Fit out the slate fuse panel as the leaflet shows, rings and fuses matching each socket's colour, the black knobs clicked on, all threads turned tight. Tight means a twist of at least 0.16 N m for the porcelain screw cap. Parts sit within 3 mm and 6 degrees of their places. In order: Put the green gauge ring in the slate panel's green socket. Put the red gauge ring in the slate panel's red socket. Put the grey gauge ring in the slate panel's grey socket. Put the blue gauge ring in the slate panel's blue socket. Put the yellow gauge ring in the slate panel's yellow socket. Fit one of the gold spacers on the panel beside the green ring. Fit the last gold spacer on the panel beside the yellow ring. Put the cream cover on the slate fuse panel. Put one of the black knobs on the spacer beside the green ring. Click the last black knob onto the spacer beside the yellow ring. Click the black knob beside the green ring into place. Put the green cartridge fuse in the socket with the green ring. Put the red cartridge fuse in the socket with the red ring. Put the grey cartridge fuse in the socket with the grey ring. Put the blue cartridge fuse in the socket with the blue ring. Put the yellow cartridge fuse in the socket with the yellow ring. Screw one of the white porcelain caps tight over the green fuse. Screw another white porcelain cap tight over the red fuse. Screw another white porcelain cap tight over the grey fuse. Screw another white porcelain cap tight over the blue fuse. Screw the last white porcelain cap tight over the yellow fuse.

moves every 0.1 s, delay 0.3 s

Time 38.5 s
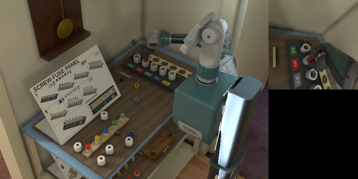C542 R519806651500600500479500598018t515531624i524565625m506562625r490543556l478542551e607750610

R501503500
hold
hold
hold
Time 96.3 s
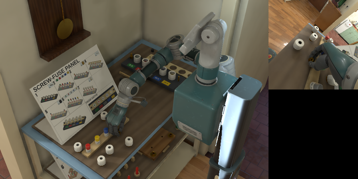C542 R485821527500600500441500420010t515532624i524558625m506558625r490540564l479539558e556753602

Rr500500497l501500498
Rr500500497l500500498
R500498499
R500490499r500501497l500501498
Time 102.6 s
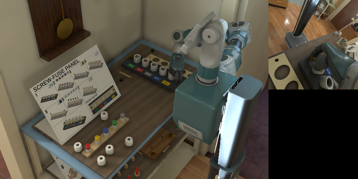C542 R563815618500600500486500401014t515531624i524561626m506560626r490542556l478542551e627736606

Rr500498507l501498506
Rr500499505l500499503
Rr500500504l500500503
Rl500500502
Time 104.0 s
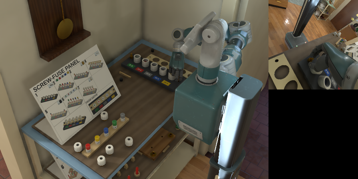C542 R563810617500600500486500401025t515527624i524567626m506567626r490540566l478539559e629734605

R453486474500517500500
R450492472500520500500t500501501i500498500m500499500e485499507
R451496472500520500500t501503499i500497499m500497499
R454498474500521501500t500501500i500499500m500498500
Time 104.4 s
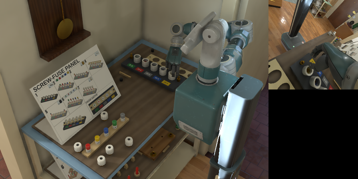C542 R550801611500600500471500404024t515527624i524566626m506566626r490540566l478539560e627734606

R458500475500521501500t500501500
R461501477500521501500i500500501
R464501479500521500500t500503499i499498499m500498499
R467501480500521500500t500502500i500498500m500499500
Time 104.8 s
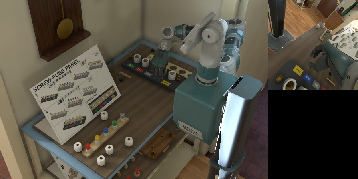C542 R532800601501600500445500416021t515529624i524564626m506564626r490540566l478539560e620734609

R471500482500521501500
R474500484500521501500m500499500
R477500486501521501500t500503499i500498499m500497499e490496503
R478500487501521500500t500501500i500499500m500499500
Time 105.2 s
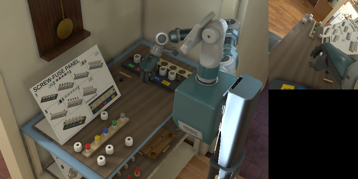C542 R519800594501600500426501433017t515531624i524563626m506563625r490540566l478539560e615736610

R481499488500521500500
R484500490500521500500m501500500
R487500492500521501500t500503499i499497499m500498499
R489500493500521501500t500501500i500499500m500499500
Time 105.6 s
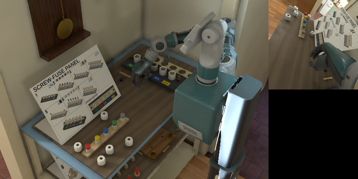C542 R510800589501600500410501456014t515532624i524562626m506561625r490540566l478539560e610734612

R492500494500522500500t500503499i500497499m500499499l501500499
R493499496501522500500t500500501i501500500m500499501l501500500
R495499497501521500500t500501500i500499500m500499500
R497499499500521500500t501506498i499497499m500497499r500500498l500501498
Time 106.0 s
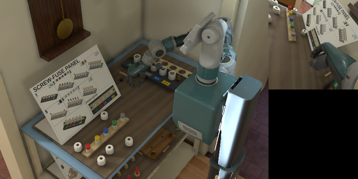C542 R505800586500600500401500484012t515534624i524560625m506560625r490540566l478539560e607735612

R500499500500521500500t500501500i499500500m500499500r500500501l500501500
R501499501500521500500t500504499i500499499m500498499r500500499l500500499
R503499503500521500500t500497501i500502501m500501501r500500501l500500501
R505499504500521500500t500502500i500498500m500498500r500500499l501500500
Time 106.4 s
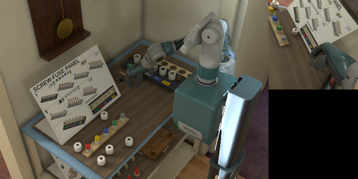C542 R503800586500600500401500517006t516537623i523558625m506558624r490540565l479540558e604737612

R507499506501521500500t500498501i500500501m500500501r500500501l500500501
R508500507501521500500t500501500i500499500m500499500
R509500509500520500500t500506498i500497499m500497499r500500498l500500499
R511500510500520499500t500501500i500499500m500499500r501500500l501500500e500499500
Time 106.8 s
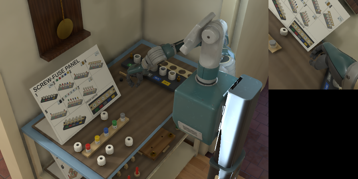C542 R505800588500600500410500545005t515537624i523557625m506557625r490540565l479539559e603739612

R513499511500521499500t500504499i500498499m500498499r500500499l501500499
R513499512501521500500t500496501i500501500m500501500r500500501l500500501
R515501513500521500500t500502500i500499500m500498500r499500500l500500499
R516501515500520500500t500498501i500501501m500500501r500500501l500500501
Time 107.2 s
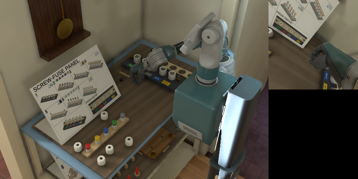C542 R509800592500600500427500568001t515540623i523556625m506556625r490540565l479539559e602740612

R518501517500521499500t500501500
R519501519501521499500t500506498i500497499m500497499r500501498l500500499
R520500520501521499500t500502501i500495500m500495500r500500501l500500501
R521500521500520500500r500500501l500500501
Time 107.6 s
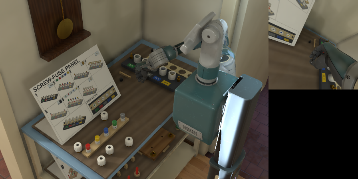C542 R514800598499600499446500584001t515539624i523556625m506555625r490540566l479539559e604741612

R522499522500520500500t500500501i500496500e512496498
R524500524500521500500t500503499i500498499m500498499e513494498
R524499526501521500500t501508497i499496498m500495498r500500498l501500498
R525500527501521500500r500500497l501500497
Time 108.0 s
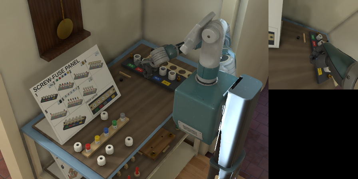C542 R522800606500600499473501596000t515541624i524552626m506551626r490540566l478539560e608740611

R526500529500520499500t500504499i499498500m500498499r500500497
R527500530500520499500t500503499m499498499r500500497l500500497
R527499532500521500500r500500497
R528499533500521500500i500498499r500501498l500501498
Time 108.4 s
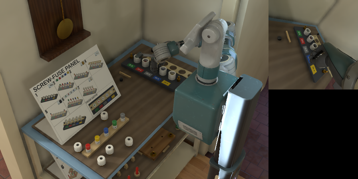C542 R534801619500600500505500600000t515542624i524551625m507550625r490540563l479539557e614739610

R529500535500521500500
R529501536501521500500
R529504538501521500500
R529508538500520499500e504497499
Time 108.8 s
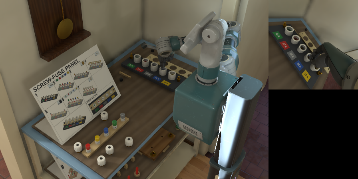C542 R543801631500600499530501595000t515542624i524551625m506550625r490541561l479540555e619737609

R524513532500516499500
R517516523501511500500
R509512511501506500500
hold
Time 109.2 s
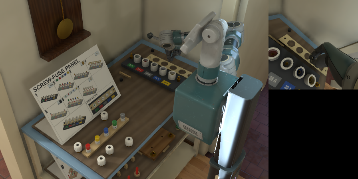C542 R555803647500600499556501583000t515542624i524551625m506550625r490541561l479540555e621737608

hold
hold
hold
hold
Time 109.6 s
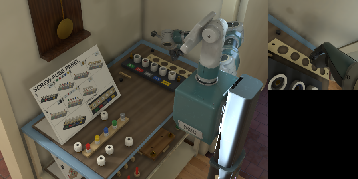C542 R558807652500600500562500579000t515542624i524551625m506550625r490541561l479540555e620738608

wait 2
R500508499
R500517499
R500523498
R500523498
R501520498
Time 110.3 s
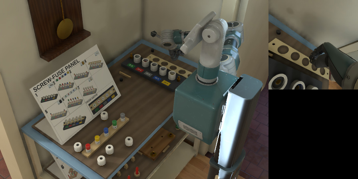C542 R558811652500600500562500579000t515542624i524551625m506550625r490541561l479540555e620739608

R501516499
R500513499
R500511499
hold
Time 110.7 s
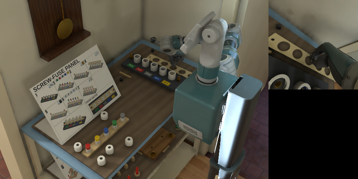C542 R558819651500600500562500579000t515542624i524551625m506550625r490541561l479540555e618741609

R500501499
Rt500506498i499497499m500497498
Rt501512496i498495498m500494497r500501499
Rt501515494i498493497m499493496r500501498l500500498
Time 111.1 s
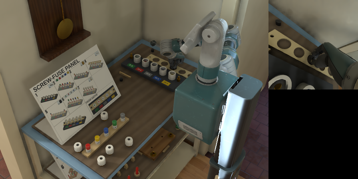C542 R558822651500600500562500579000t515543624i523551625m506550625r490541560l479540555e617742609

R502499501r500501497
R504499504l500501498
R507499507m500494497r499501498l500501498
R508499508r499501498
R508499508
R507499508
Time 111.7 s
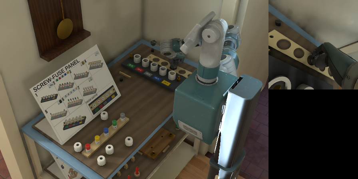C542 R559822653500600500562500579000t515544623i524551625m505549625r490542557l478541552e618742608

R506499506t501510496i499495498m500495497r500501498l500501499
R503499503t500502500i500499500m501499500
R500495499t500501500r500500501l501500501
R498488497t500502499i500499500m500499500r500499503l501499503
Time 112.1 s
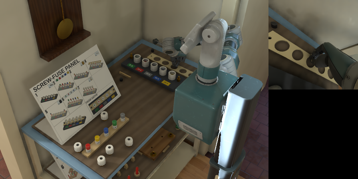C542 R562822657500600500562500579000t515544623i524550625m506549625r490543556l478542551e619742608

R498480496m499499499r500498504l501498503
R499474495i499498499
R499471495r500499502l500499501
R498472495l500500501e504489500
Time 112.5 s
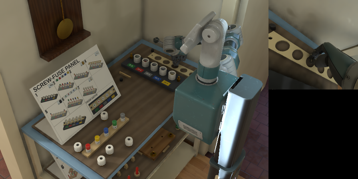C542 R562818657500600500562500579000t515542624i524551626m506550625r490542558l478541553e620741608

R498479496
R500489497l501500501
Rt500504499m501498499
hold
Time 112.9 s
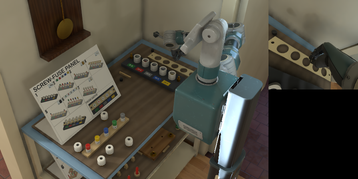C542 R561808655500600500562500579000t515542624i524551625m505550625r490541560l478540554e622737608

hold
Rt500502500i500501501
Rt500490502i501514503m498493492
Rt500474503i499533503m497488476r500500502l500500501
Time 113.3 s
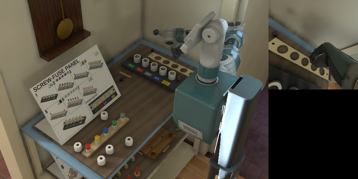C542 R561807655500600500562500579000t515542624i524551625m507550625r490541560l479540555e622737608

Rt498454500i496543499m499491460l500500502
Rt500462499i494535497m501500464r500500502l500500503
Rt500475497i495522495r500500502l500500502
Rt501487497i495510497r500500502l500500502
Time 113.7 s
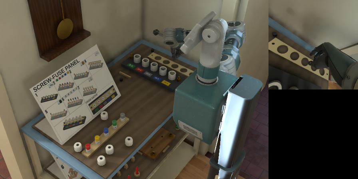C542 R561807655500600500562500579042t515507627i522590628m504538590r490541562l478540556e622737608

Rt500493498m501502497r500500502
Rm500502497
Ri499500500r500499501l501499501
R499501499t500506501i499495501r500499501
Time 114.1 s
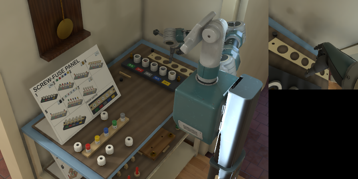C542 R561807655500600500562500579071t515489623i516606624m506543576r490541565l478540559e622737608

R499505499t500511501i499489501m500500499
R498508500t500512501i500488501
R498510500t500510499i500488495
R498510500t500510493i500492495
R498509499t500506494i500494492
